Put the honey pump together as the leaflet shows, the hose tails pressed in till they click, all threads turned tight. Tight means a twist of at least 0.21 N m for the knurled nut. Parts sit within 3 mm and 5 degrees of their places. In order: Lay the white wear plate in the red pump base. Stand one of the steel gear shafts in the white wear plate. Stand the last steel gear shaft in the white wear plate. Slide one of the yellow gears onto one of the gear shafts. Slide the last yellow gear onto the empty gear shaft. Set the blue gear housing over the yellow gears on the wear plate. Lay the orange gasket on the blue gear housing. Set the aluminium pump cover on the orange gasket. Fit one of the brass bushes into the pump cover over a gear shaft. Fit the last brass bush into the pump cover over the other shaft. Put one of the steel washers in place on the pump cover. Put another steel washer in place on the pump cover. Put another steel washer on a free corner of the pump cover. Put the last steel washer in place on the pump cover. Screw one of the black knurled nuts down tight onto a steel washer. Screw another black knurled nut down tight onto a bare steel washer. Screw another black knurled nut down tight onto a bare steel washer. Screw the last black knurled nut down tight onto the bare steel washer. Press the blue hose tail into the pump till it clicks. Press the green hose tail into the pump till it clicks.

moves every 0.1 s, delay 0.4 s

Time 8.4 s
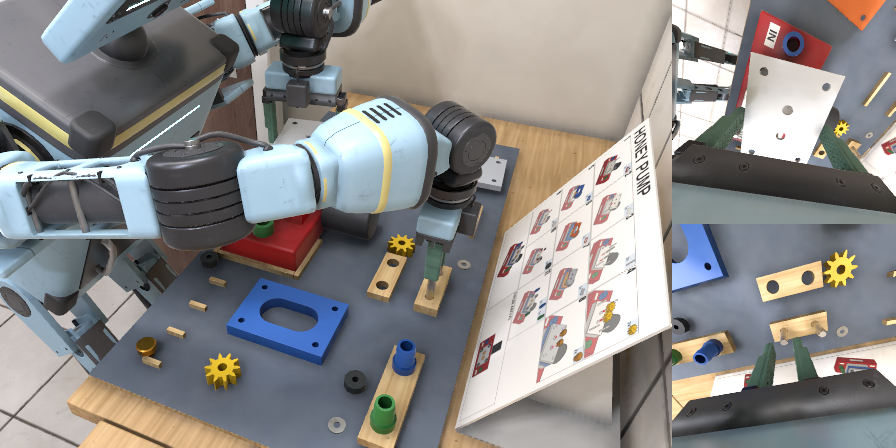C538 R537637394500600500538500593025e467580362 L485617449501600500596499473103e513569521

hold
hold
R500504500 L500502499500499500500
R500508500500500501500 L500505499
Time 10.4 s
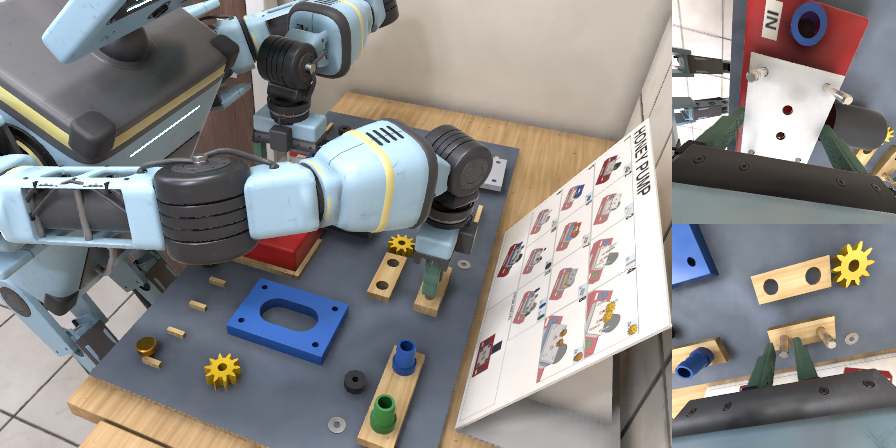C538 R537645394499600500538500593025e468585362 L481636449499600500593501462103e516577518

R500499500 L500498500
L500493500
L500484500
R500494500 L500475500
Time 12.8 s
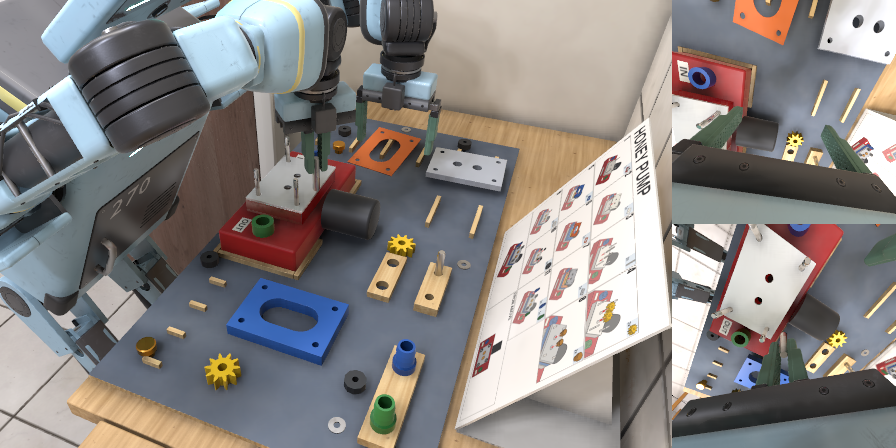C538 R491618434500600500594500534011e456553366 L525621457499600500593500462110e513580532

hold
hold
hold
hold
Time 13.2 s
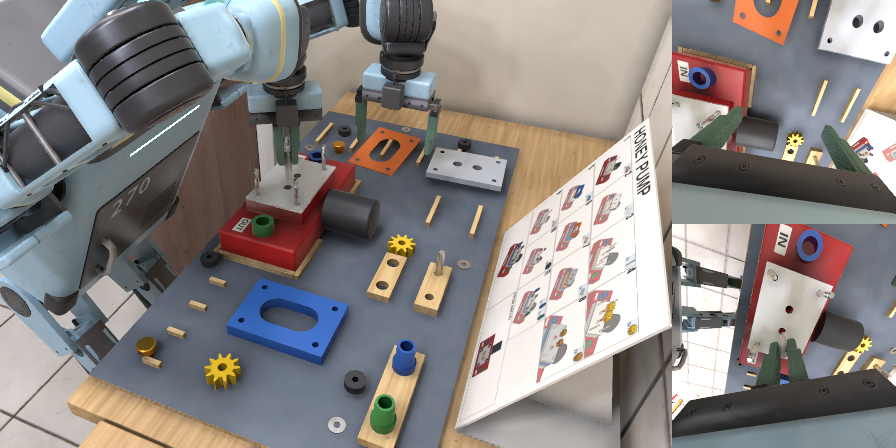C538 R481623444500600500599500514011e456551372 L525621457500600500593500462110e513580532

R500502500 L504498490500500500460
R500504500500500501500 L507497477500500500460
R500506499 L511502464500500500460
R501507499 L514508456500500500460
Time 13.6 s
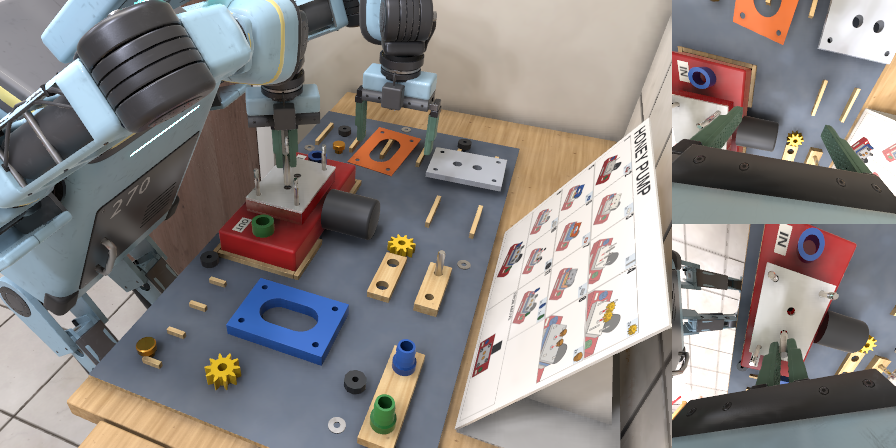C538 R480623444500600500599500513011e456552373 L525621457500600500593500462110e513580532

R500510500 L515512454500500500460
R500513500 L515513454500500499460e506501453
R500515500 L515515454500500499472e503501453
R500513500 L515516454
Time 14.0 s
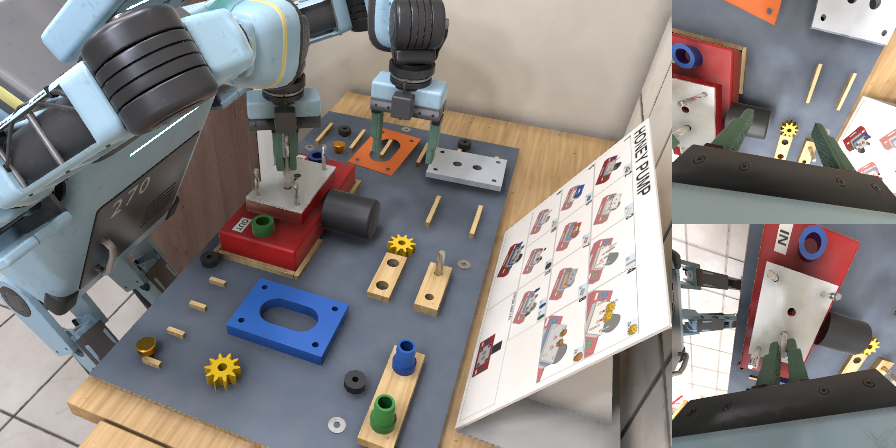C538 R480625444499600500599501513011e457552373 L529621445499600500593501463074e516579523

R500507500 L515518455
L514520458
L511518468
L507515480
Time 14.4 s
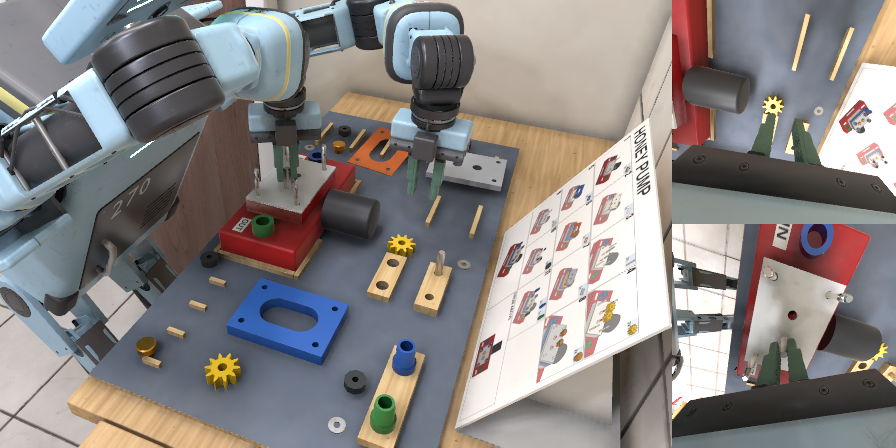C538 R480631444499600500599501513011e458555373 L536627425500600500593501462025e519580502

L504509491
L501503497
hold
hold
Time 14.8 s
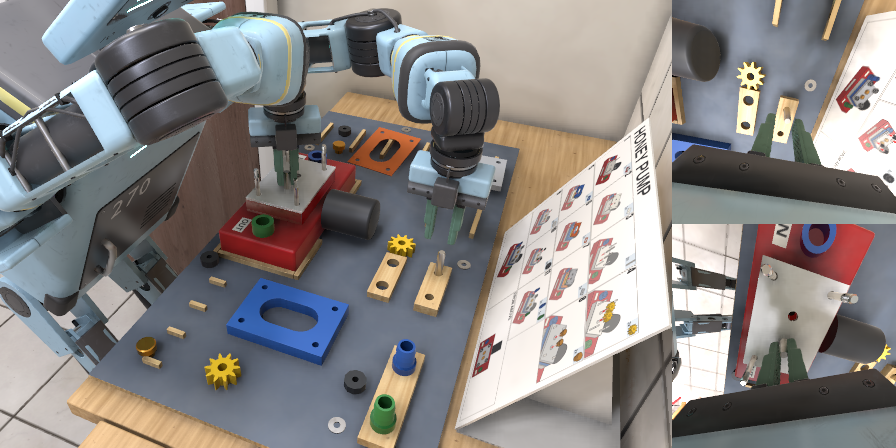C538 R480632444499600500599501513011e459555373 L541635409500600500593501462025e517585483

L500504500
L500508500
L500512500
L500514500
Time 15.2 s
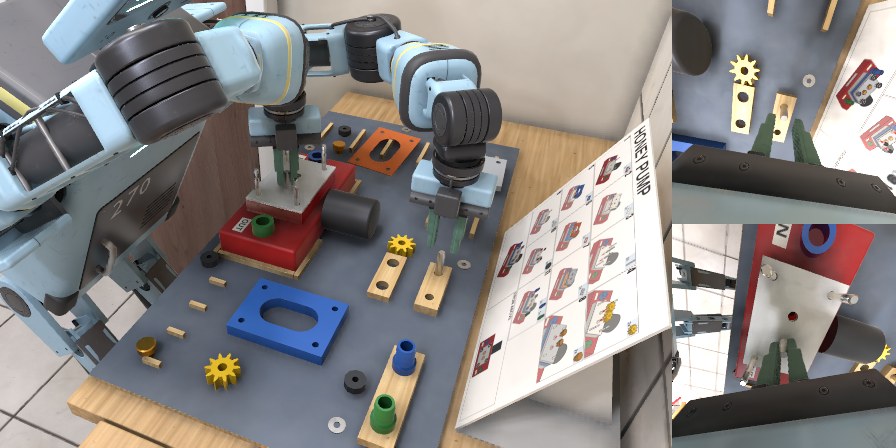C538 R480632444499600500599501513011e459555373 L541637407500600500593500462025e517586480

L500515500
L500512500e500502501
L500507500
hold
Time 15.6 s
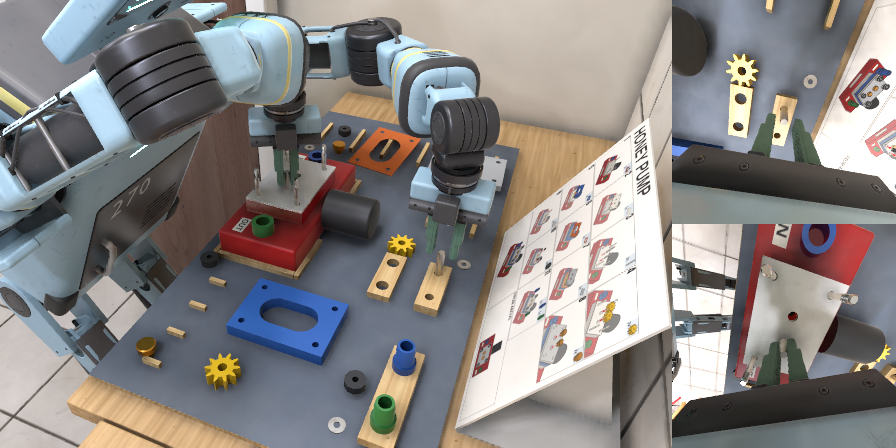C538 R480632444499600500599501513011e459555373 L541640407500600500593500462025e517588481

hold
hold
hold
hold
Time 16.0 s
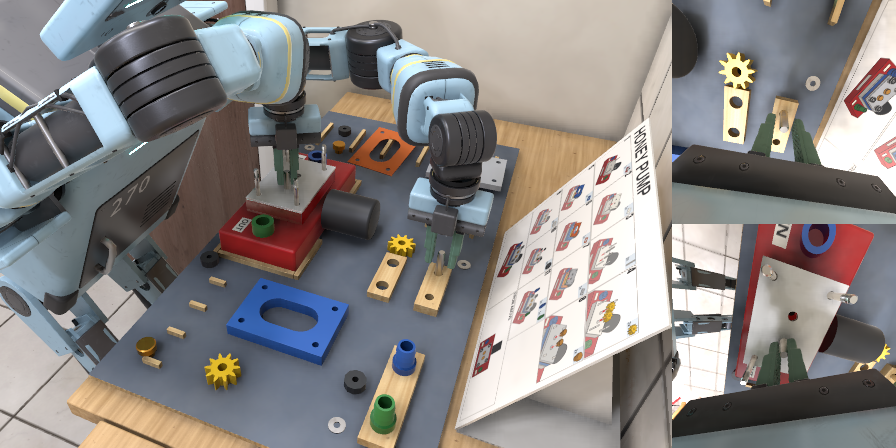C538 R480632444499600500599501513011e459555373 L541645407500600500593500462025e517589481

R500500500500500500540 L500500500500500500485
R500499500500500500540
R500499500500500500540
R500497500500500500533 L500500500500500500497
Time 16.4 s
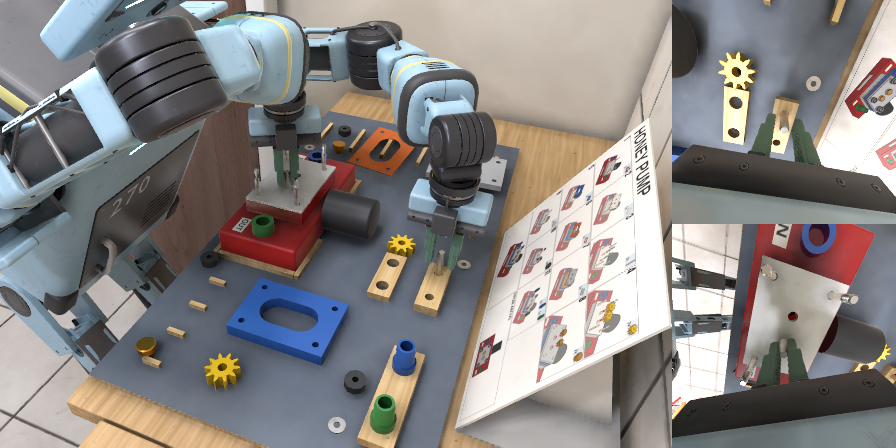C538 R480632444499600500599501513011e459555373 L541645407500600500593500462025e517590481

R500489500
R500480499 L500498500
R499472496500499500500 L500489500
R498470489e492495485 L499478500
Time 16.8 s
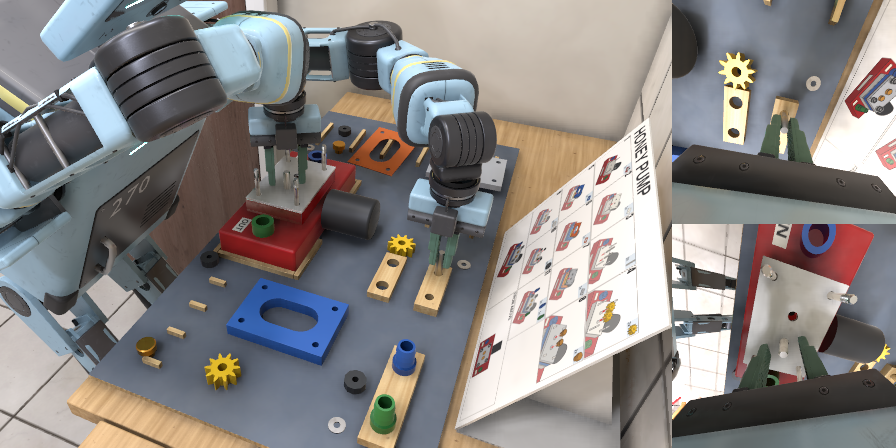C538 R480632444499600500599501513047e459555373 L541645407500600500593500462011e517590481

R495479473500498500500e493504468 L496468503
R491491457500497500500e489506455 L491463507
R490501448500497500500e483504451 L480464515
R489509447500497500500 L469472525
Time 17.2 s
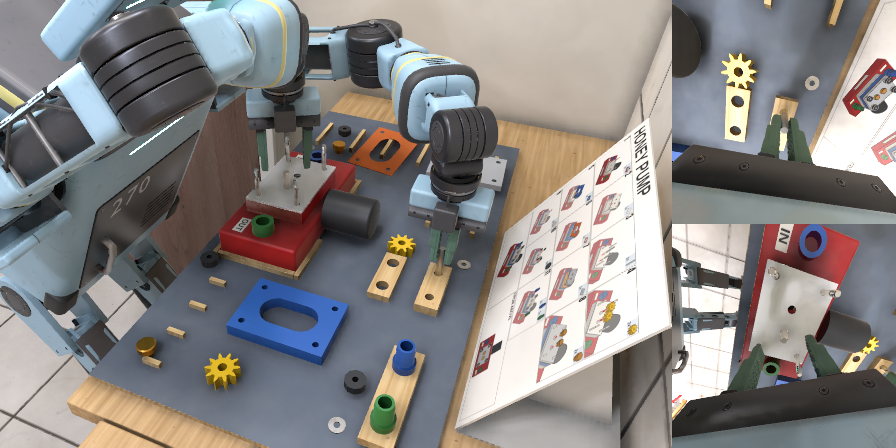C538 R480622443499600500599501514058e457552372 L541642407500600500593500462011e517589481

R489513449500497500500 L463479531e502486537
R490514449499497500500 L460485532e500487536
R490516449499497500500 L458489533e499490536
R490518449500497501500 L458492533
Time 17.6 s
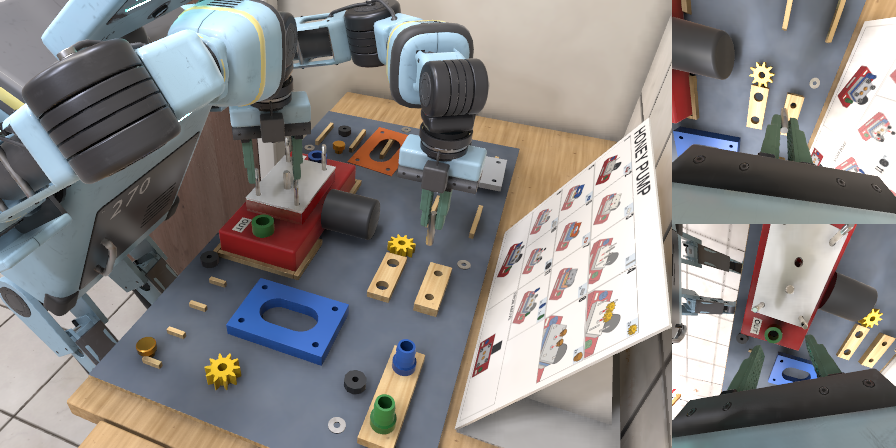C538 R476619423499600501598500518058e451554354 L535627412500600500593500462011e517581485

R491519450500497501500 L458493534
R490520450499497500500e467519465 L458496534
R490521451499498500500e464518468 L458498534
R490522451499498500500e463522470 L457500534
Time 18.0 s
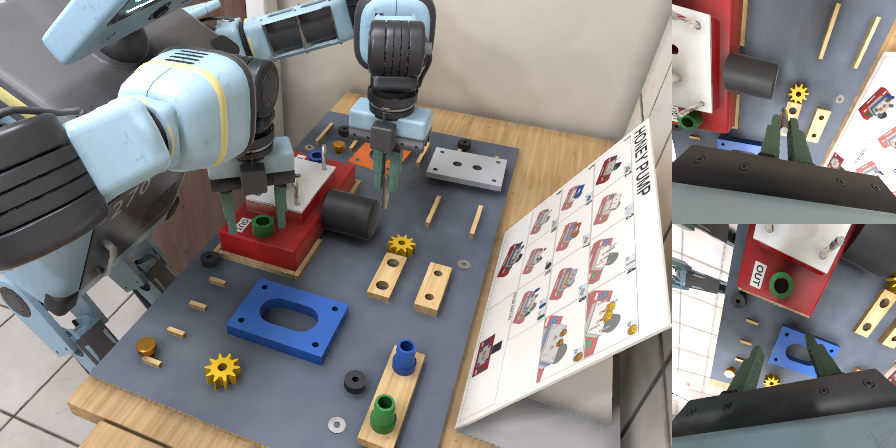C538 R472626401500600501597500523058e441560334 L517620426501600500593499462011e517576501

R491524452499497500500e464524474 L458503533
R492525456500497500500e465524478 L460506531
R494523467500498500500e473518485 L470511523
R496518478499498500500e484512492 L482513514
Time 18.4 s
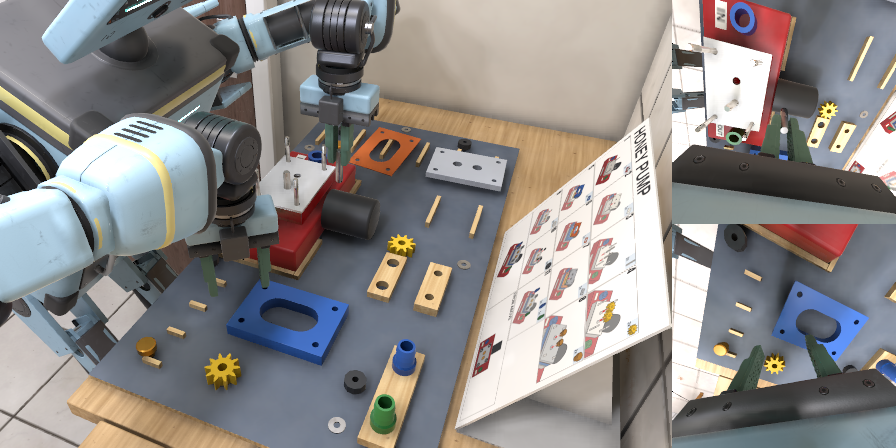C538 R467635379499600501596501527058e426569317 L499619441501600500593499463011e516574514

R498510490 L492509506
R499504497 L498504502
hold
hold
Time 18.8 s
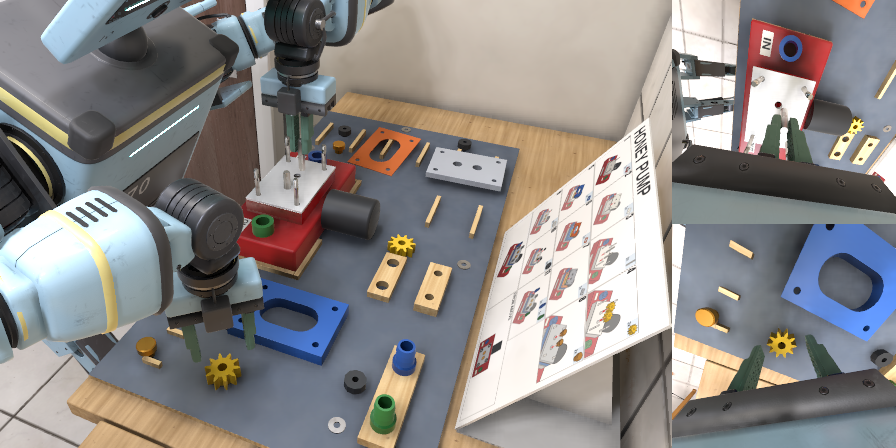C538 R464645362499600501595500531058e412579308 L484622453501600500593499463011e514573523

R500503501 L499501499
R500508500 L499504499501500501500
R500511500 L499506499
R500511500 L500507499
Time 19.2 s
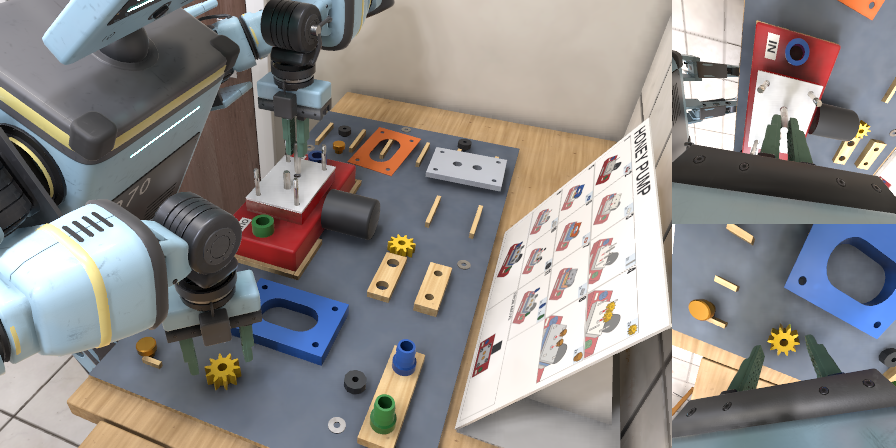C538 R464647361499600500595501531058e410581307 L483624454500600500593500463011e514575524

R500510500 L500510500
R500509500 L500513500e502505501
L500514500499500500500e501505501
R500502500 L500513500e501505501
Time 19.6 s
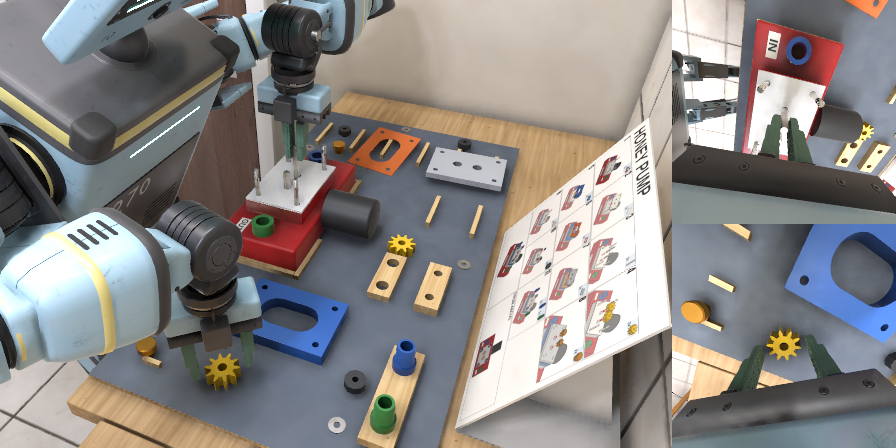C538 R464651361499600500595501531058e411582307 L483626453499600501593501463011e514575523

L499508501
hold
hold
R500499500500500500483 L500500500501500500540
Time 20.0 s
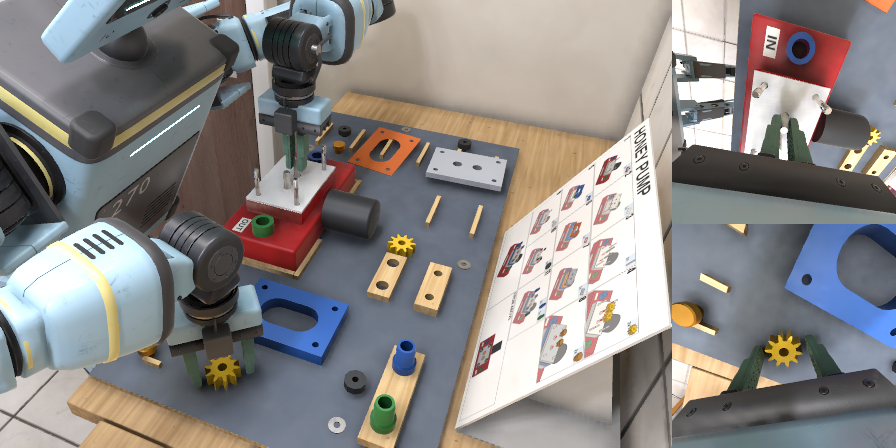C538 R464654361499600500595501531058e411583307 L483631453499600500593501463011e515578523

L500499500501500500540
L500499500500500500533
L500497500
L500490500
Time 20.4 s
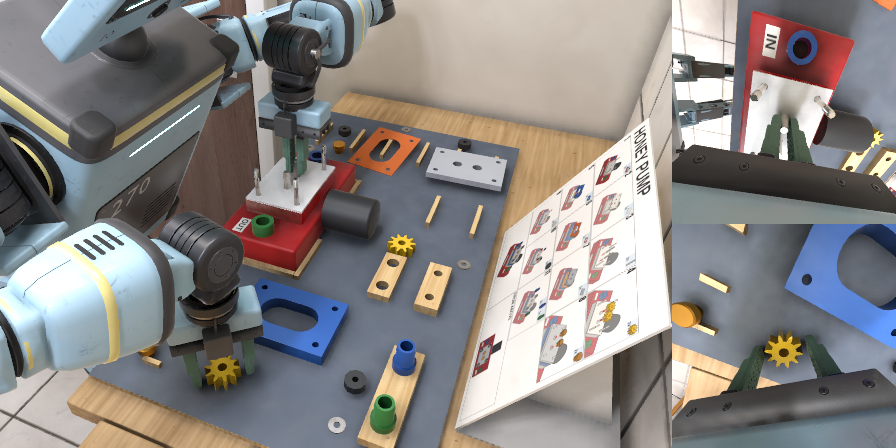C538 R463654361499600500595501531058e411583307 L483632454499600500593501463012e515578524

R500498500 L502482499
R500489501 L508478494500497500500
R501480504500501500500 L517477490500494500500
R503474515500503500500 L527478483500492500500
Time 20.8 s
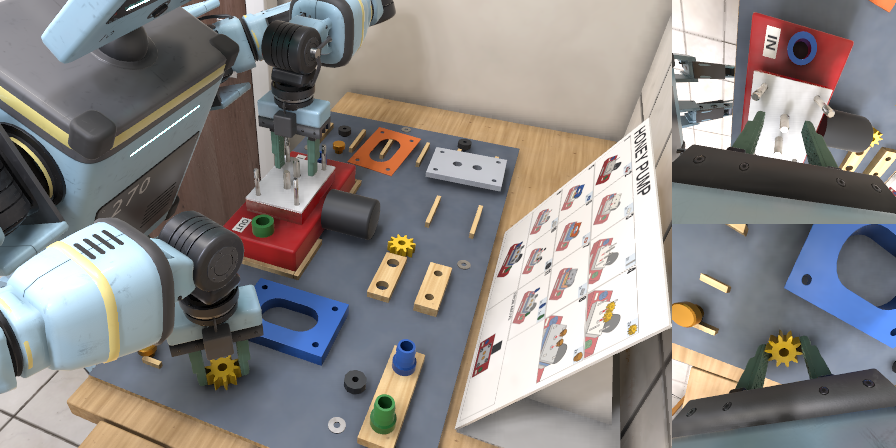C538 R464654361499600500595501531044e411583307 L483631454499600501593501463052e515578523

R506471528500505500500 L536481478500490500500e500491488
R508471538500505500500 L540485476500489500500
R509472544501505500500e534474524 L542490475500489499500
R509474547501506500500e535472529 L542498474500490499500
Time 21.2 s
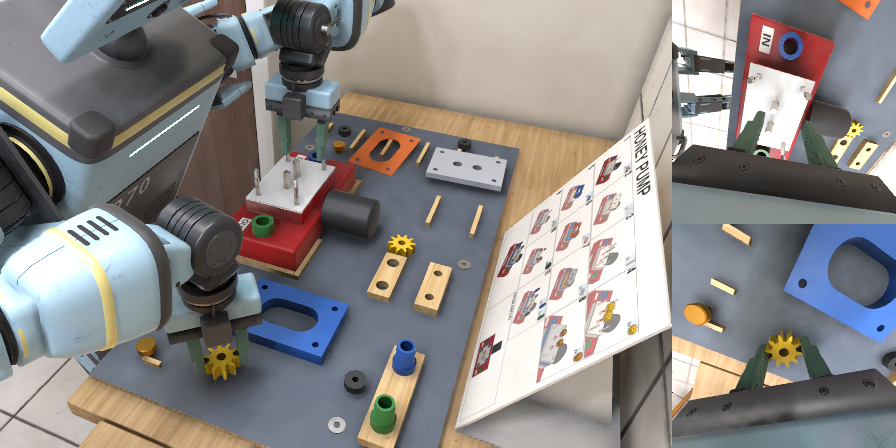C538 R464648362499600500595501530044e411582307 L488621450499600500595501468052e514574523

R510476547500507500500e534474531 L542504475500490499500
R509477547500506500500e532477533 L540514476499489499500
R509477547501506500500e529479535 L536524478499489499500
R510479548501506500500e527480538 L530534482500489499500
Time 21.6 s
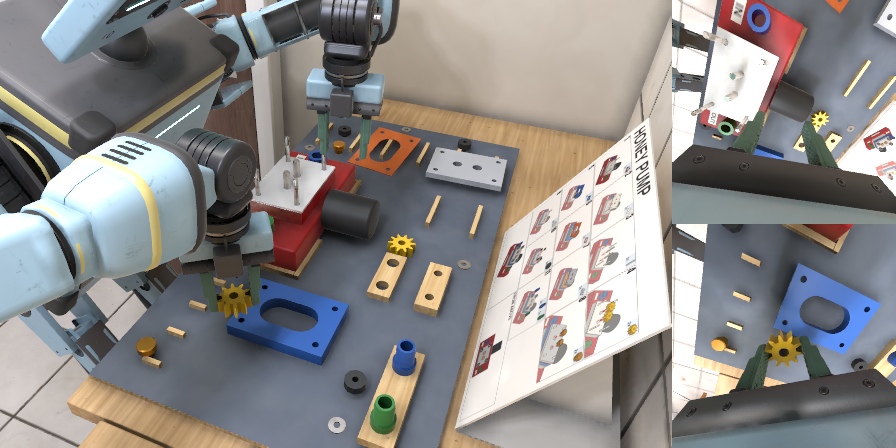C538 R467635379499600500597501522044e423572314 L506616439499600501599501484052e515572516

R510481549500506500500e526481541 L523541485500489500500
R510483550500506500500e524483543 L515545490499490500500
R510484550501506500500e521485544 L510545495499490499500
R510487551501506500500 L505538498500492499500
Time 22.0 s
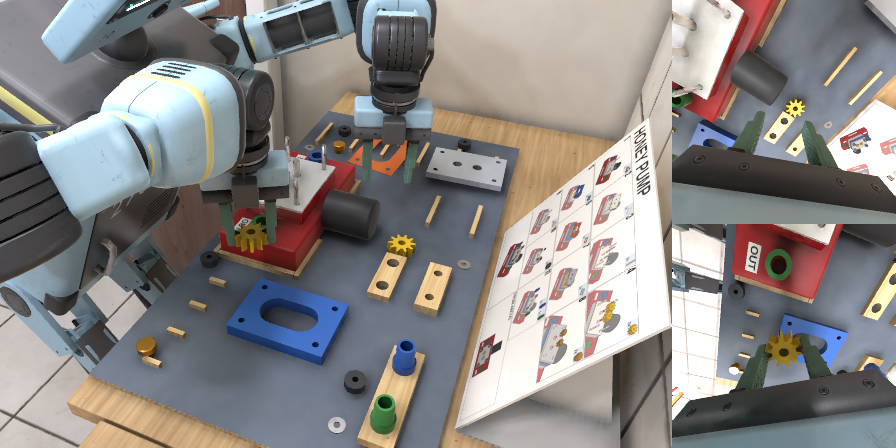C538 R471625400499600500599501512044e437561329 L522623429499600501600501500052e517575507

R510492551500506500500 L501527498500495500500
R509502549500505499500 L500514499500497500500
R508511544501505499500
R506519528501504500500e510505527
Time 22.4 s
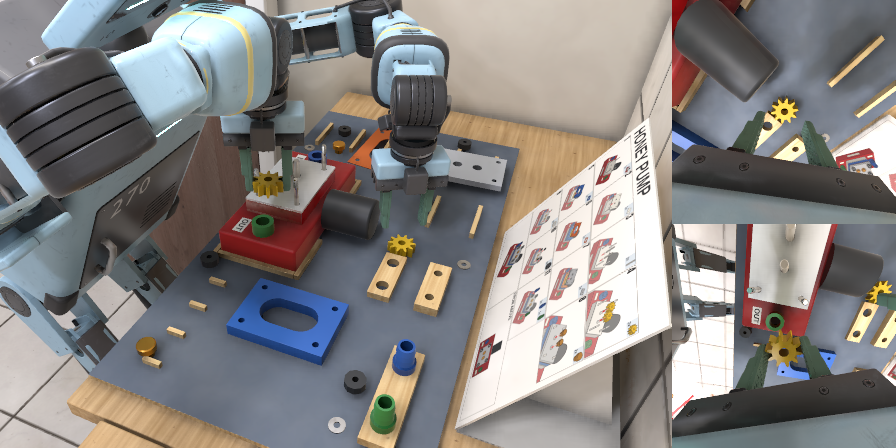C538 R476617422499600500600501503044e448553348 L528642426499600500599501515052e519584502

R503522512500503500500
R501514503
hold
hold
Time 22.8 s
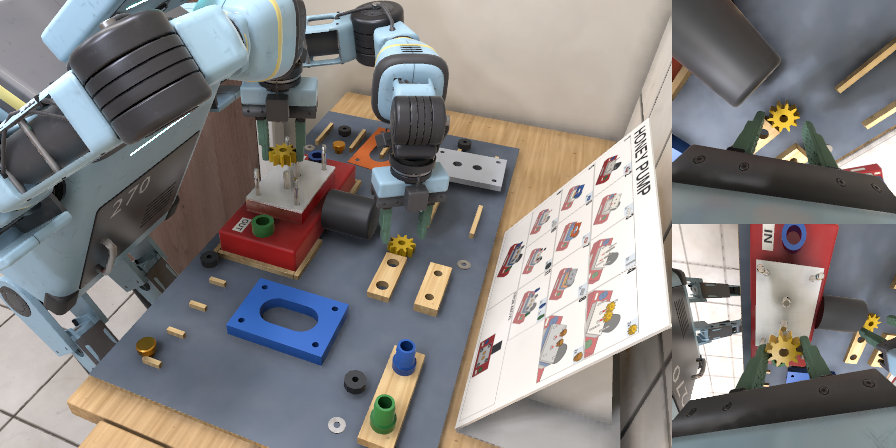C538 R480620443499600500600501495044e456552368 L528647425499600501598501519052e520587501

hold
R500502499 L500505500
R500504499500501500500 L500509500499501500500
R500505499 L500511500
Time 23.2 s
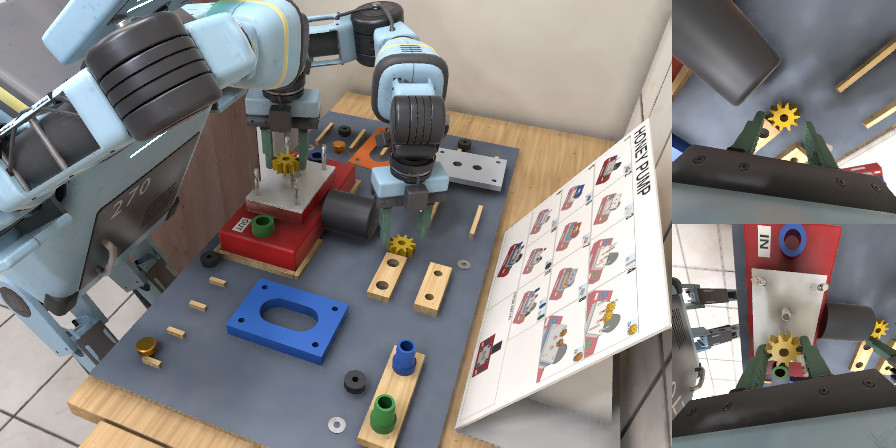C538 R480625444499600500600501493044e457554372 L528647425499600500598501519052e520588501

R500507500 L500511501500500500500
R500511500 L500511501
R500515500 L500509500
R500516500 L500505500
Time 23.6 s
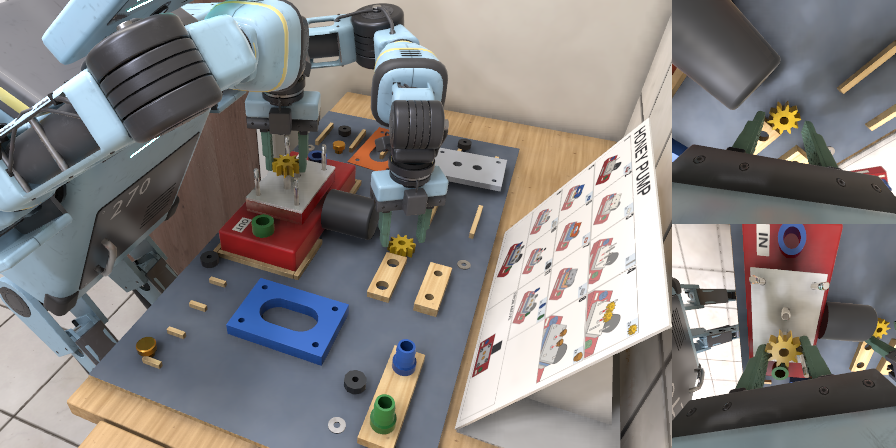C538 R480626444499600500600501492044e458554372 L528649425499600500598501518052e520589502

R500514500
R500508500 L500500500
R500503500
hold
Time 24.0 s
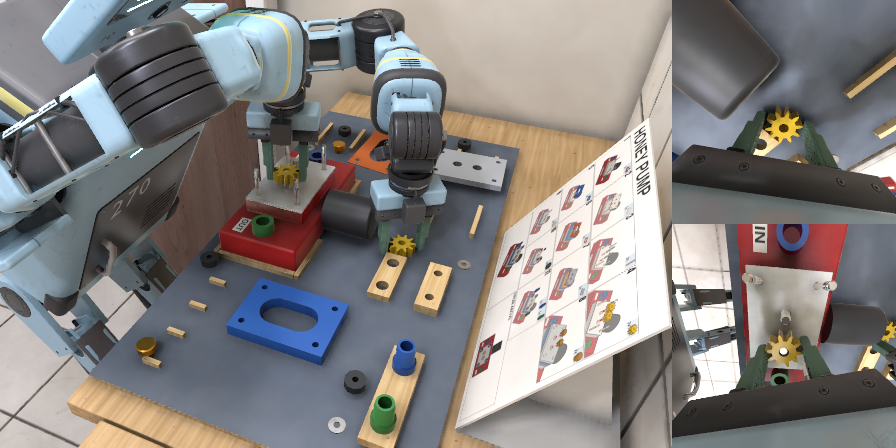C538 R480631444499600500600501492044e459556372 L528654425499600500598501518052e520591502

hold
R500500500500500500540 L500500500500500500489
R500499500500500500540
R500498500500500500540
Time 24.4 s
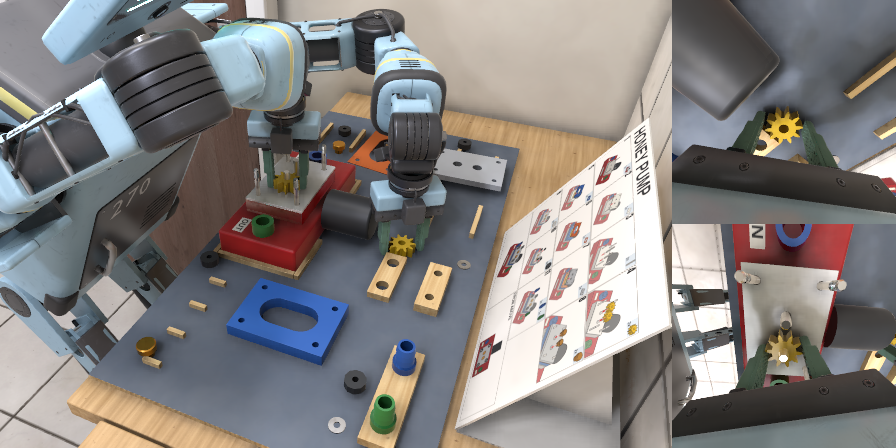C538 R480634444499600500600501492044e460558373 L528654425499600500598501518052e520591502

R500497500500500500540
R500490500500499500531
R500480499500497500500
R500467497501492500500
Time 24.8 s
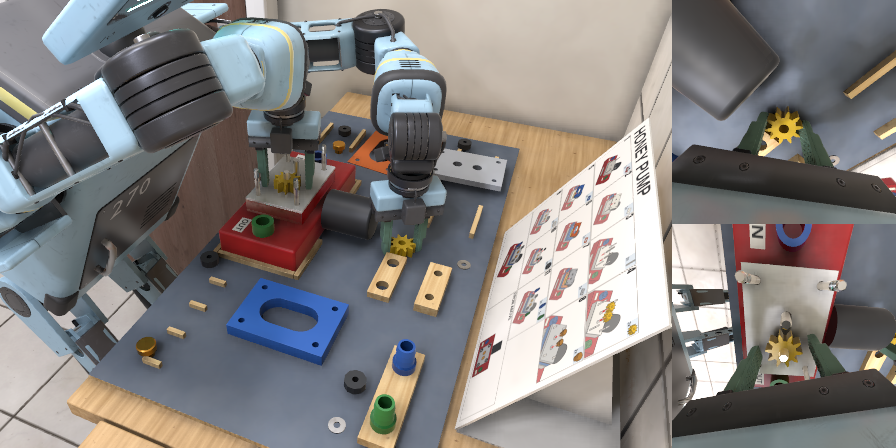C538 R480634444499600500600501492072e460558373 L528654425499600500598501518044e520591502

R500458494500487500500
R501454488500484500500e489487488
R501456481500483500500e488489483 L500498500
R502462471500482500500e488494475 L500489500
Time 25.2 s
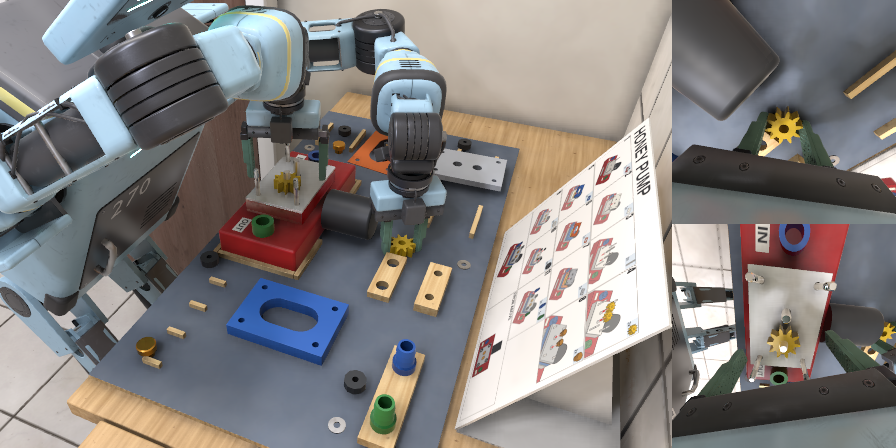C538 R480627443499600500600501496110e459556372 L528654425499600500598501518044e520591502

R502472462500482500500e488500469 L500478500
R502485455500483500500e488506463 L499464500500504500500e497480501
R503497452499483500500e489513460 L496456502500508500500e496476502
R504508452499483500500e490517461 L490451506500510500500e495476506
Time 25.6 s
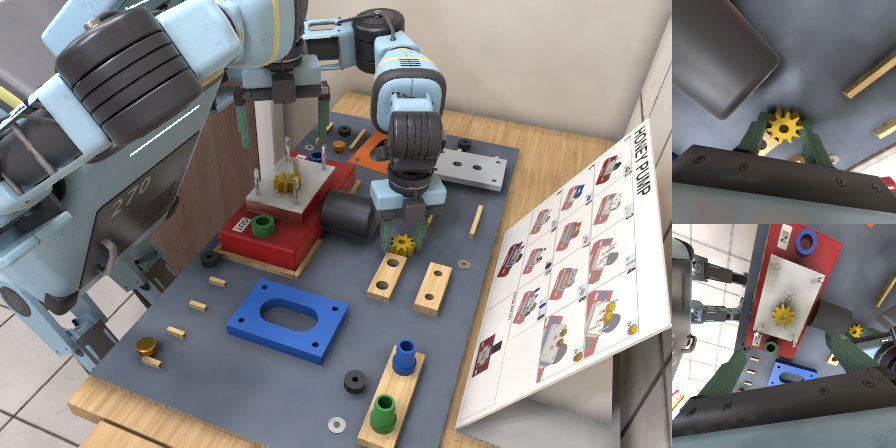C538 R481608437500600500598500520110e454551366 L528653426499600500598501518044e520591502

R503517453500483501500e489521462 L482453511501511500500e495478510
R503524456500483500500 L474459517500512500500e494480516
R503529459499482500500 L466467521500512500500e494484520
R503533464499482500500 L460476525500512500500e494488522
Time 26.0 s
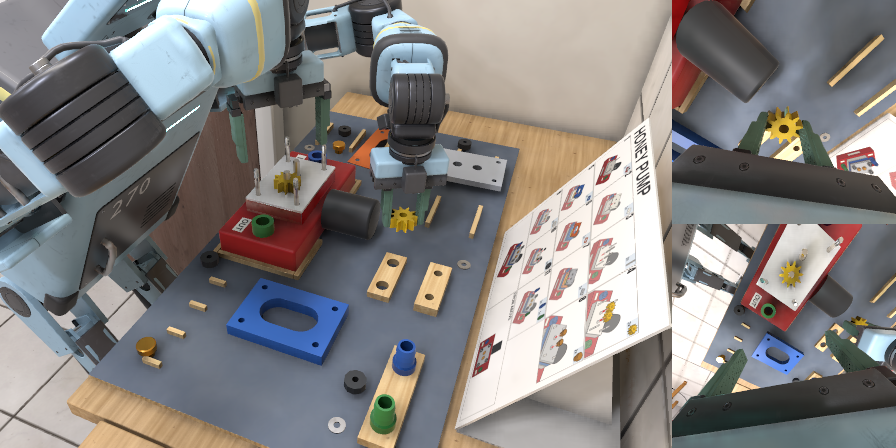C538 R482603417500600501589500546110e449554350 L527637426500600500599500511044e519583503

R503537468500483500500 L457485527501512501500e495493522
R502541472500483500500 L455494528501512501500e495495522
R502543477500483500500 L454500528501513501500e495496522
R501545483500483500500 L455507528500513501500
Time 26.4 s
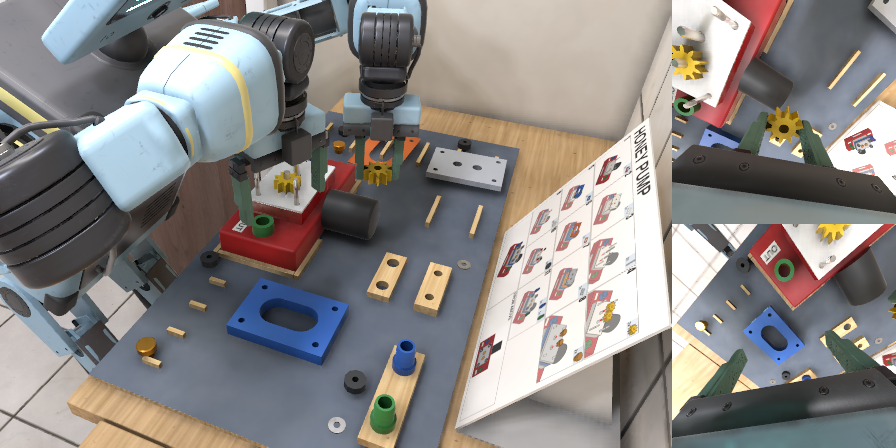C538 R483614398499600500574500568110e444564334 L515620434501600499600499493044e517575510

R501544487499484500500 L458513527500511501500
R501536493499487500500 L468517520501509501500
R500526497500491500500 L481517512501506501500
R500514499 L491511505500503501500
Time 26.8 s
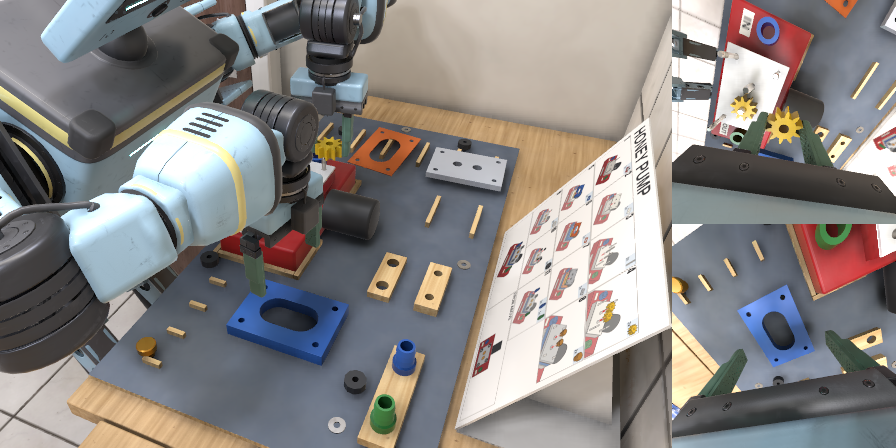C538 R484632387499600501554500584110e441576324 L495618446500600500596500474044e514572519

R500504499500499500500
R500500500
hold
hold
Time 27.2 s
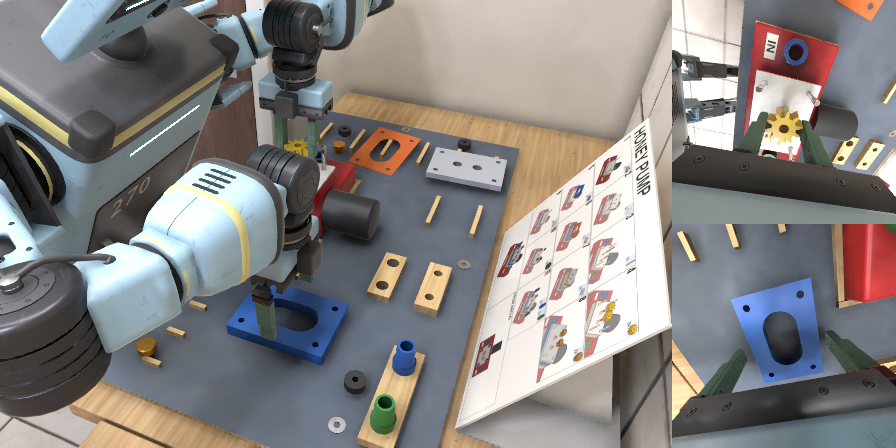C538 R484647384499600500538500592110e440586321 L483624454500600501593500463044e514574524

R500504500 L500502499
R500508500500499500500 L500505499
R500511500 L500506499
R500511500 L500507500
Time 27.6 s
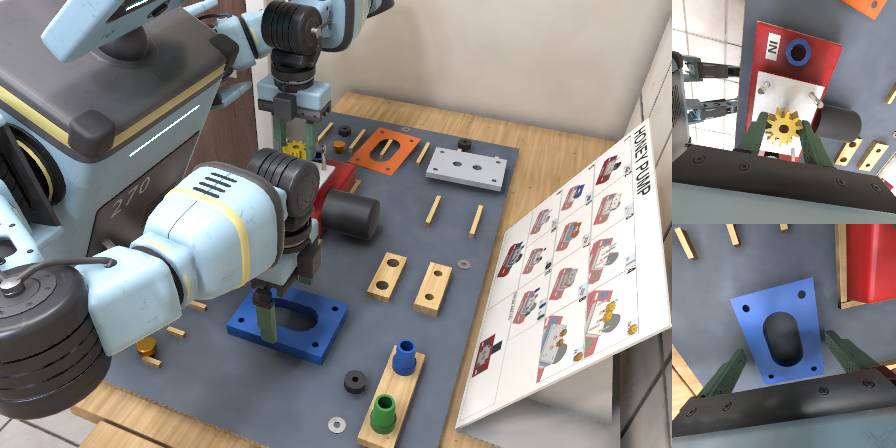C538 R484647384499600500538500593110e440587321 L483624454499600500593501462044e514575524

R500511500 L500511500
R500510501 L500515500e501504500
R500506500e501500501 L500516500
L500514500
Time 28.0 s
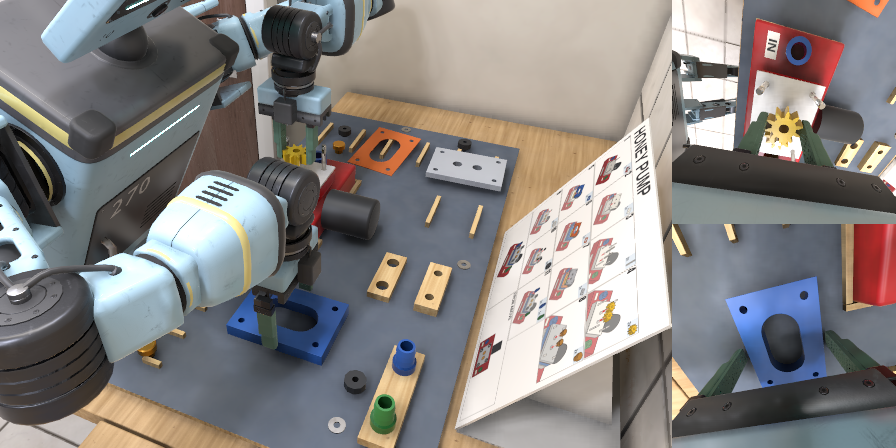C538 R484651384499600500537500593110e441589321 L483626454499600500593501462044e514576524

L500508500
hold
hold
R500500500500500499489 L500500500500500500540
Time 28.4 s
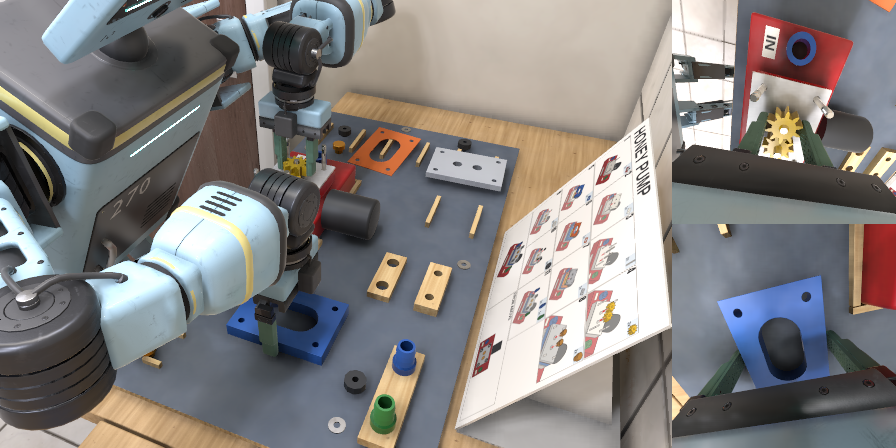C538 R484654384499600500537500593110e441590321 L483633454499600500593501462044e515578524

L500499500500500500540
L500499500500500500540
L500497500500500500540
L500489500500500500534
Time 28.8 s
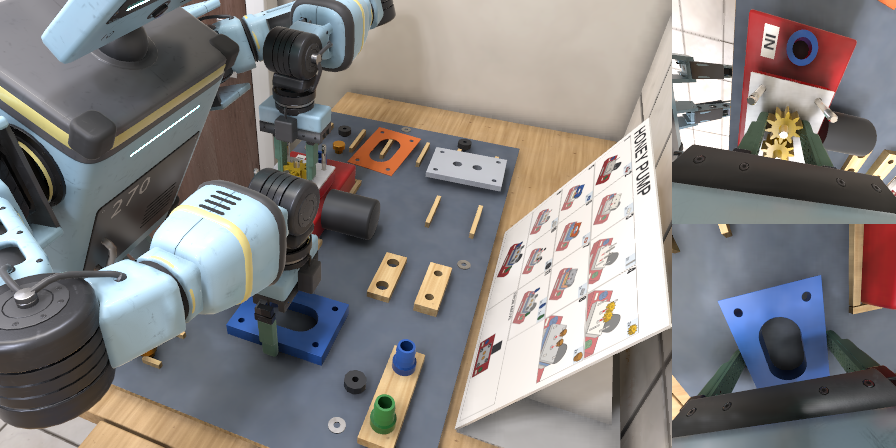C538 R484654384499600500537500593110e441590321 L483634454499600500593501462044e515579524

R500498500500501500494 L501480502
R500489500 L506470508501501500500
R500477501500503500500 L512465515501502500500
R500466504500511500500 L521473526501503499500
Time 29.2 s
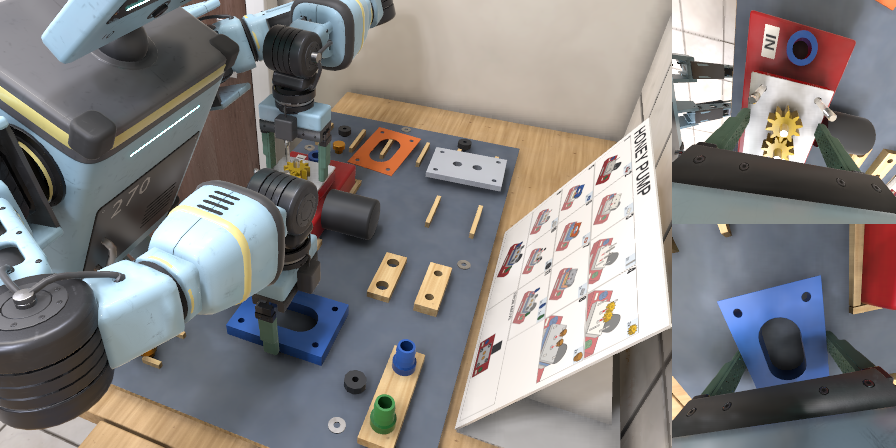C538 R484654384500600500537500593104e441590321 L483633454499600500593501462097e515579524

R500459507500519500500 L528486535502502499500
R500457513500523501500e504472511 L531497539502502499500e483512542
R499459519500524501500 L532505539502502499500
R499462526500524500500 L531510539502502499500
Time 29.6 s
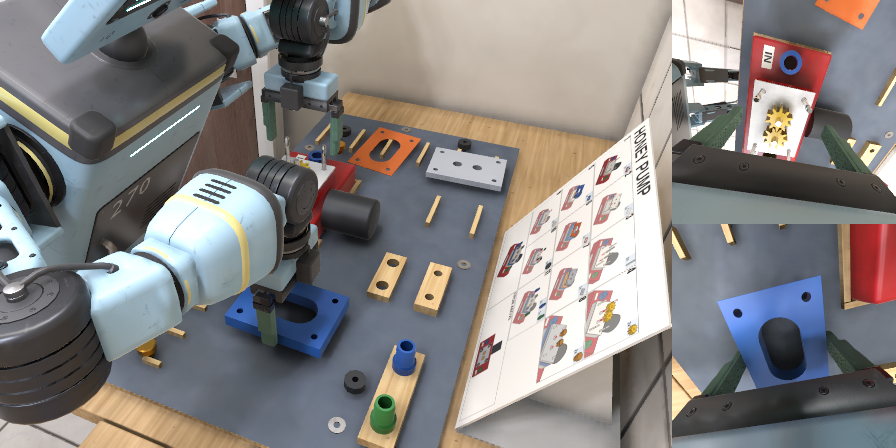C538 R484648384500600500541500591104e440588321 L487620458500600501592501460110e512575528

R499467532500524500500 L531514539502503499500
R499473537500525500500 L531517538
R499477540500525500500e515475532 L530519537501502499500
R499482542500524500500e513476532 L529520536502503498500
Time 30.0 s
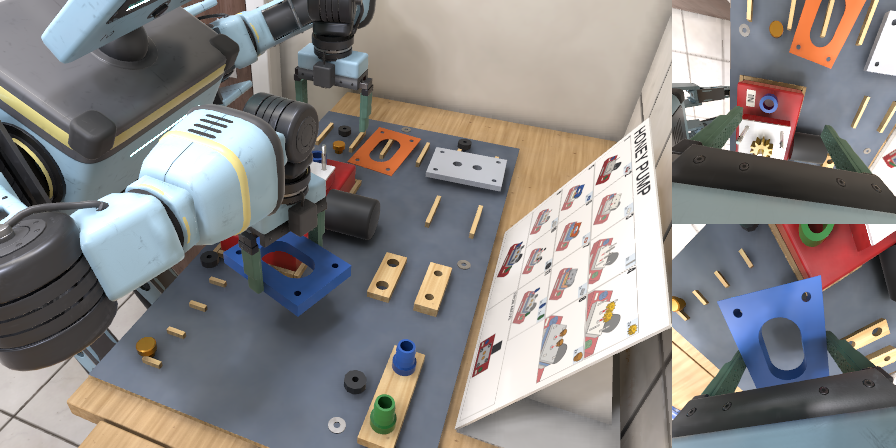C538 R484630391499600500570500571104e442577325 L500619475501600504591501457110e505580546

R498486543500524500500e513479535 L529521536
R498490544501524500500e513483536 L529523535502502499500
R499493545501525500500e511483538 L529525534502503499500
R499496545500525500500 L527526533502503498500
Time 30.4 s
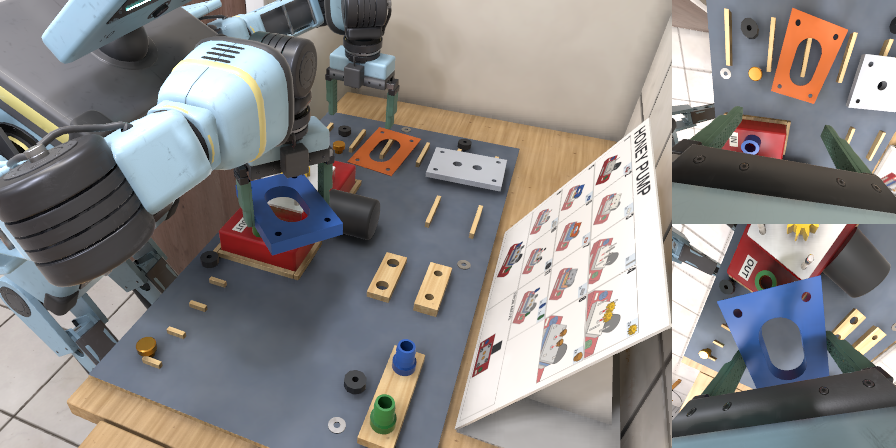C538 R483618407499600500592501540104e448566337 L514627491502600505589501454110e496589560

R498499545500524500500 L525526531
R498503545501524499500 L518524523501502499500
R499508542500523500500 L512519513
R499511530500517500500 L506510505
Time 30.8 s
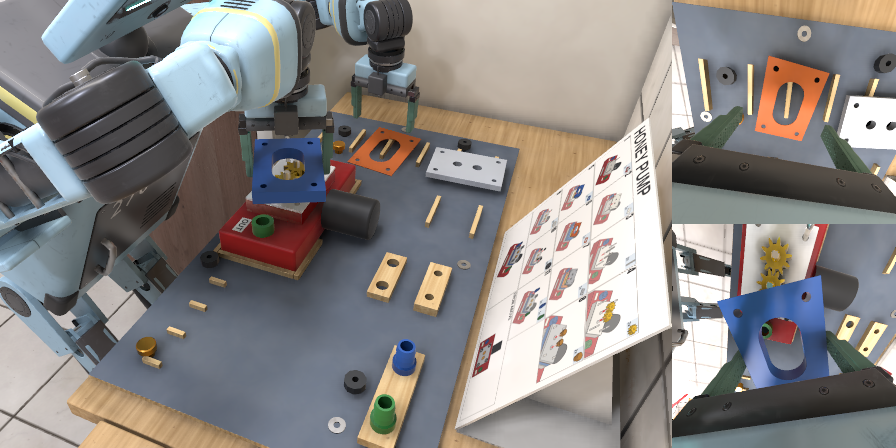C538 R483615427499600500600501504104e453558353 L526637507503600508587501450110e488595568

R500513517501511500500
R500508506501506499500
hold
L500500500
